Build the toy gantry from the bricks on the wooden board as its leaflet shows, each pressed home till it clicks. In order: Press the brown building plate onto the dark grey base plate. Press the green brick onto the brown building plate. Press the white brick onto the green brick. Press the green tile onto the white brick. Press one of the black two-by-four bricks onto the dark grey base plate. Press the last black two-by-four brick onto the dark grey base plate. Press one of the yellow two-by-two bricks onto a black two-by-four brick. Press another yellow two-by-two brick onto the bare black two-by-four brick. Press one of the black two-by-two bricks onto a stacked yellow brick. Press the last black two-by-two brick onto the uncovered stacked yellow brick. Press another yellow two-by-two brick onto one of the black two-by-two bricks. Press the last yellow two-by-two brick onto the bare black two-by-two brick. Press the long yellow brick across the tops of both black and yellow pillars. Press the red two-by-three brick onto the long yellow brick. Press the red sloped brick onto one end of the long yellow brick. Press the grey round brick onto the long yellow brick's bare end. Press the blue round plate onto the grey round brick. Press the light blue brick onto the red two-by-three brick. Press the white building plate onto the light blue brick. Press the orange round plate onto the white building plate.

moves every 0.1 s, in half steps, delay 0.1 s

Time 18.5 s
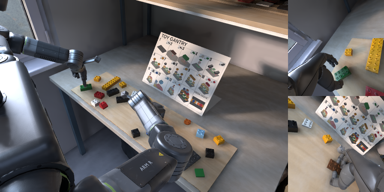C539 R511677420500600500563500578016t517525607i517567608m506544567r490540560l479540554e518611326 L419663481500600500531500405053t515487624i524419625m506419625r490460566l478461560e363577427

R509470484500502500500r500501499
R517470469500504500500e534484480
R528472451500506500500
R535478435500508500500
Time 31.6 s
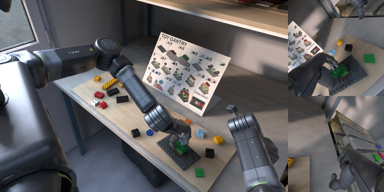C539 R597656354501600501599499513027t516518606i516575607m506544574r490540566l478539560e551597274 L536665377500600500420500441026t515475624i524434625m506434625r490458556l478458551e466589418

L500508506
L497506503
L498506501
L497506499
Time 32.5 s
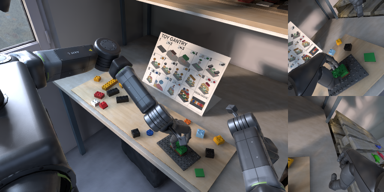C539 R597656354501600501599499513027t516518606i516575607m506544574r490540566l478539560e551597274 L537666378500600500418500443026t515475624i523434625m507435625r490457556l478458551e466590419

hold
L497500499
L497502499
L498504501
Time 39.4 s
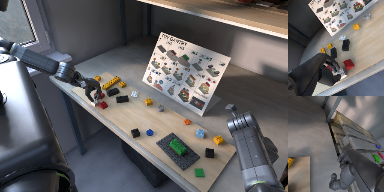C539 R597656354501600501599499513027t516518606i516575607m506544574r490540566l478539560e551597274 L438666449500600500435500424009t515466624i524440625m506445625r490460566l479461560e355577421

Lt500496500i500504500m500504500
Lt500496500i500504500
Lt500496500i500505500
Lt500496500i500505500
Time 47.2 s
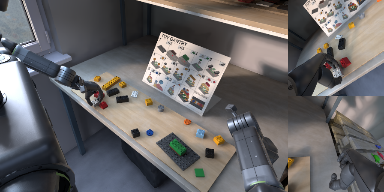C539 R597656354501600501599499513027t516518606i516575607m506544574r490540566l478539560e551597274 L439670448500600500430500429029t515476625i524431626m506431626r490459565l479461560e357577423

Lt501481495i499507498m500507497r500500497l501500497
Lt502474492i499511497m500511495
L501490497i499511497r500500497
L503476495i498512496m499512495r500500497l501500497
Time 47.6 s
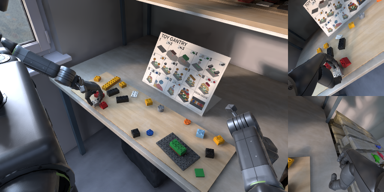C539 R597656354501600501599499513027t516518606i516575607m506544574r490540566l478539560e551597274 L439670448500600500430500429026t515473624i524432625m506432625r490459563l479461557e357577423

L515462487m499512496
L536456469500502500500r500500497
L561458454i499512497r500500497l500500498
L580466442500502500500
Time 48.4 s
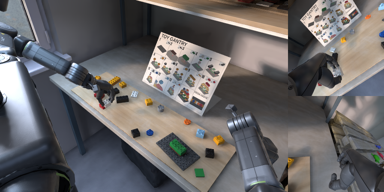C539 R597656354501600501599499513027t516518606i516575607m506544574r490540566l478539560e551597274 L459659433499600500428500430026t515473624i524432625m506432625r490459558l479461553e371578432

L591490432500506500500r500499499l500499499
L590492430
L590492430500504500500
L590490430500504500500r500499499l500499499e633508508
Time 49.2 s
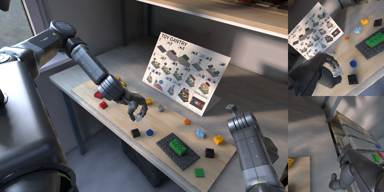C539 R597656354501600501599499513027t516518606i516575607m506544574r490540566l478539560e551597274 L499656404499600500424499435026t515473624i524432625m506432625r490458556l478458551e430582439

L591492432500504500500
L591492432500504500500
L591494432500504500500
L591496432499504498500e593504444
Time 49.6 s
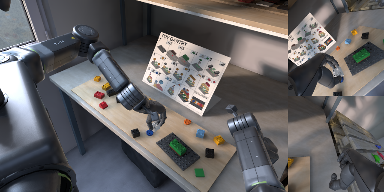C539 R597656354501600501599499513027t516518606i516575607m506544574r490540566l478539560e551597274 L518655390499600500422500437026t515473624i524432625m506432625r490458556l478458551e451585430

L582500437499504498500
L570508445
L548516461500502500500
L525524481
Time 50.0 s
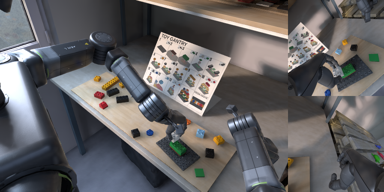C539 R597656354501600501599499513027t516518606i516575607m506544574r490540566l478539560e551597274 L533656379499600500421500439026t515473624i524432625m506432625r490458556l478458551e463586422

L505522496
hold
hold
L498498501
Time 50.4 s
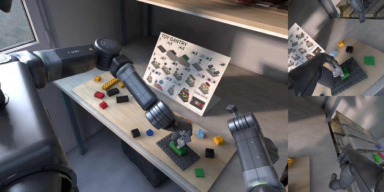C539 R597656354501600501599499513027t516518606i516575607m506544574r490540566l478539560e551597274 L536660376499600500421499439026t515473624i524432625m506432625r490458556l478458551e466589418

hold
hold
L496500501501500497500
L494502502501500496500
L494504502
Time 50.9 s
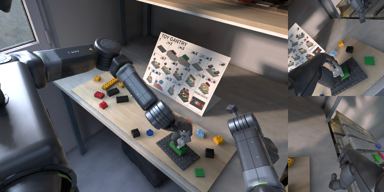C539 R597656354501600501599499513027t516518606i516575607m506544574r490540566l478539560e551597274 L537660376500600500421500439026t515473624i524432625m506432625r490458556l478458551e466589419

L496506501
L498506501
L497508499
L497510499
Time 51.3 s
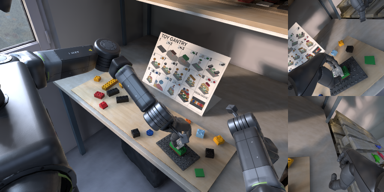C539 R597656354501600501599499513027t516518606i516575607m506544574r490540566l478539560e551597274 L536662377501600500421501439026t515473624i524432625m506432625r490458556l478458551e466590419

L496512499
L496514501
L496516499
L496520499
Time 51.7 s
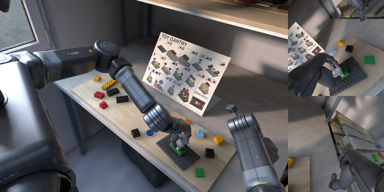C539 R597656354501600501599499513027t516518606i516575607m506544574r490540566l478539560e551597274 L536663377502600501421502439026t515473624i524432625m506432625r490458556l478458551e465591419

L496522499e503506495
hold
hold
hold
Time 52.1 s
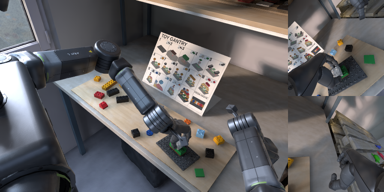C539 R597656354501600501599499513027t516518606i516575607m506544574r490540566l478539560e551597274 L536664377502600501421502439026t515473624i524433625m506433625r490458556l478458551e466591418

hold
L496508499t502482495i499509498m500509497
L496504499t501494499i500503499m500503499
L496502499t500501500i500499500m500499500
R496496499 L496496499t500501500i500499500m500499500
R483498499 L496482499t500501500i500498500m500498500
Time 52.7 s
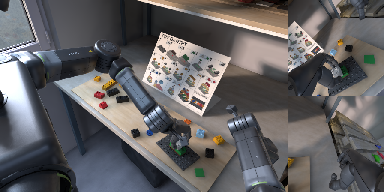C539 R597656354501600501599499513027t516518606i516575607m506544574r490540566l478539560e551597274 L536664377501600500421501439028t515475624i524432625m506432625r490458556l478458551e466591418

R465500497500502500500 L492468503t500502500i500498500m500498500
R439508495500504500500 L481458519t500506500i500494500m500495500r500501502l500501501
R418514494500506500500 L467460539t500511500i500489500m500490500r500503503
R401522495500508500500 L448472564500502500500t500515500i500485500m500485500r500502506l500501504e440470554
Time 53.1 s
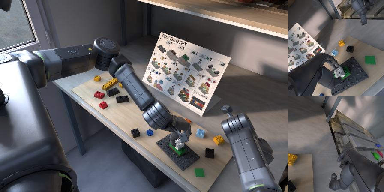C539 R591657353501600501599499511027t516518606i516575607m506544574r490540566l478539560e551598272 L535660378501600500421501439034t515477624i524428625m506428625r490458556l478459551e464589420

R397526494500510500500 L434484579t500515500i500486500m500485500l501501503e423474560
R397528494498510501500 L428496587r500500503l501501506e410480560
R397530494498510501500 L428498587r500500502e404486553
R405530494500508500500 L428502587501502502500r500500502l500501504e398488547
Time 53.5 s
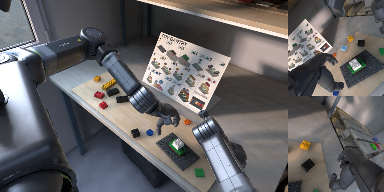C539 R571662352501600501600499505027t516518606i516575607m506544574r490540566l478539560e549604272 L523656392502600501420502440067t515494624i524412625m507412625r490460562l478460555e449584432

R418530494501506502500 L429502585i500499500r500500502l500500502e397490539
R444526496 L440502573r500500502e410490528
R465524497498502501500 L453502554r500500502e430490519
R486512496 L474498530
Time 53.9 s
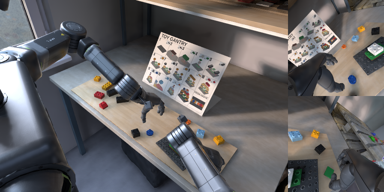C539 R555668351501600501600499501027t516518606i516575607m506544574r490540566l478539560e547610274 L509657409501600501419501441071t515496624i524410625m507410625r490460564l478461559e429582440

R495506497
hold
R499498498 L501498497500500500500
hold
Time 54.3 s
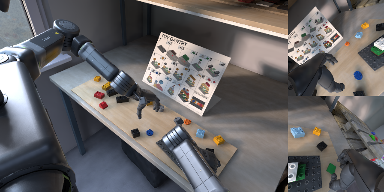C539 R553670351501600500600499500027t516518606i516575607m506544574r490540566l478539560e546611275 L506657413501600501419501441071t515496624i524410625m507410625r490460566l478461559e424581441

hold
R499512496
R499526496e496506501
R497532497e494508502
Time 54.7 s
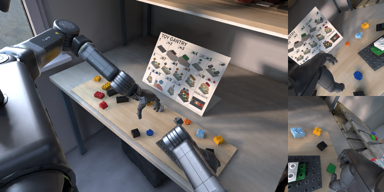C539 R553671351501600500600499500027t516518606i516575607m506544574r490540566l478539560e546611274 L506657413501600501419501441071t515496624i524410625m507410625r490460566l478461559e424581441

R500524500e495508504
R499518498e496508501
R499512498
hold
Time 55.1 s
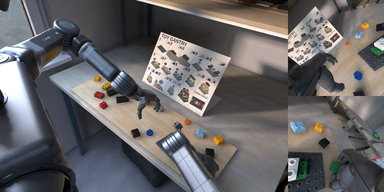C539 R553676351501600500600499500027t516518606i516575607m506544574r490540566l478539560e545613275 L506657413501600501419501441071t515496624i524410625m507410625r490460566l478461559e424581441

hold
R499500498501502502500
hold
R499500498500500500500
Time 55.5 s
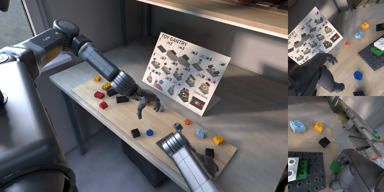C539 R553677351500600500600500499026t516518606i517575607m506544574r490540566l478539560e545613275 L506657413501600501419501441071t515496624i524410625m507410625r490460566l478461559e424581441

Rt500504500i500496500
hold
Rt500504500i500495500
Rt500503500i500496500
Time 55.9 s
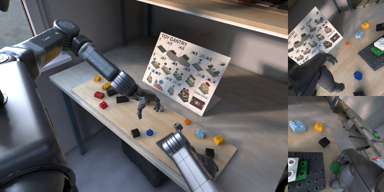C539 R553677351501600500600499500022t516521606i517572607m506544574r490540566l478539560e545613275 L506657413501600501419501441071t515496624i524410625m507410625r490460566l478461559e424581441

Ri500496500
Ri501496501
Rt501503500i501496501
Rt501504500i501496500
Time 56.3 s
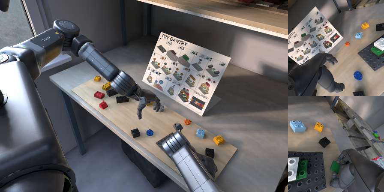C539 R553677351501600500600499500018t516523606i517568607m506544574r490540566l478539560e545613275 L506657413501600501419501441071t515496624i524410625m507410625r490460566l478461559e424581441

R497500499t501500500i500499500
Rt500502499i500497499m500500498r500500498l501500498
Rm500500497r500500497
Rt500503499i500496499m500500497l501500497
Rm500500497r500500497
Rm500500497r500500497l500500498
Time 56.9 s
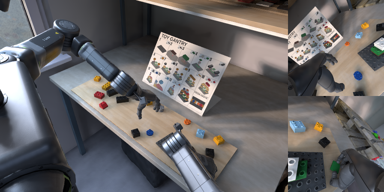C539 R553677351501600500600499500016t517525606i517567608m506544571r490540563l479539557e545613275 L506657413501600501419501441071t515496624i524410625m507410625r490460566l478461559e424581441

Rm500500497l500500498
R497498499 L496498499
R499490498m500500498r500501498l500501498 L487496511
R497482499 L475494527
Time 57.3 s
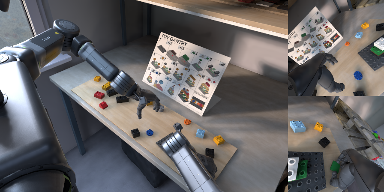C539 R553677351500600500600500500016t517525606i517568608m506544568r490540561l479539555e545613275 L506657414501600501419501441071t515496624i524410625m507410625r490460566l478461559e424581441

R495470504500496500500 L458496550500502500500
R489464512500492500500 L441500570
R484460522502484499500 L430502582e401486501
R479462532502478499500 L428502587
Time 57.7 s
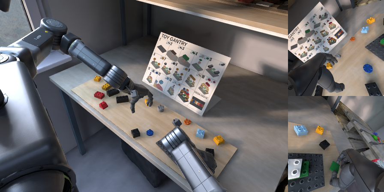C539 R551671353500600500600500504016t517525607i517567608m506544567r490541559l478540554e546612275 L497657425501600500419501442071t515496624i524410625m507410625r490460566l478461559e412580442

R475464538500470500500 L429504585500502500500
R472464543500466500500e508476523 L427506585
R469464546500462500500 L427504585500502500500
R465466547500460500500 L429504585500502500500
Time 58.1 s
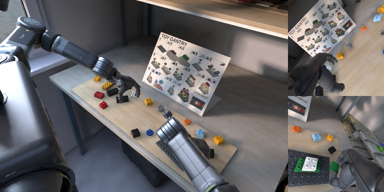C539 R545663362501600500596499528016t517525607i517567608m506544567r490541559l478540554e547607280 L480658445501600500418501443071t515496624i524410625m507410625r490460566l478461559e388577439

R464468550500458500500 L428506587
R465470552502460499500 L431508584
R467480551502464499500e499484530 L434510581501502502500
R470492544502470499500e497488530 L440512573
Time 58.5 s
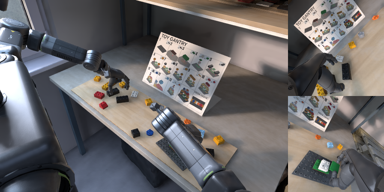C539 R539658372501600501586499551016t517525607i517567608m506544567r490541559l478540554e547604284 L467660460501600500418500443071t515496624i524410625m507410625r490460566l478461559e378577436

R481510525500480500500 L456514553
R494520508 L471514533
R499516498 L487508513
Rt499502499i501496498
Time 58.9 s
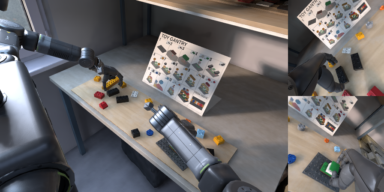C539 R536661377501600500579499561016t517525607i517567608m506544567r490541559l478540554e547604288 L459663471500600500417500444071t515496624i524410625m507410625r490460566l478461559e374578434

hold
L499498498
hold
hold
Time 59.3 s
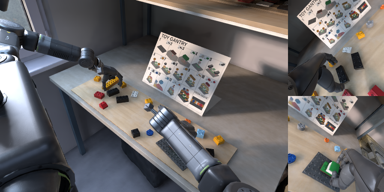C539 R536661377501600501580499561016t517525607i518567608m506544567r490541559l478540554e547604288 L459663471500600500417500444071t515496624i524410625m507410625r490460566l478461559e374578434

R501498497
R503498497
hold
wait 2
R501500497506502504500
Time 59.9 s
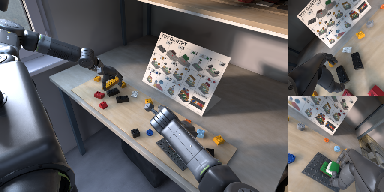C539 R536661377501600501580499561016t517525607i518567608m506544567r490541559l478540554e547604287 L459663471500600500417500444071t515496624i524410625m507410625r490460566l478461559e374578434

R501502496511504509500
R501504496509504508500
R501504496
R501506497
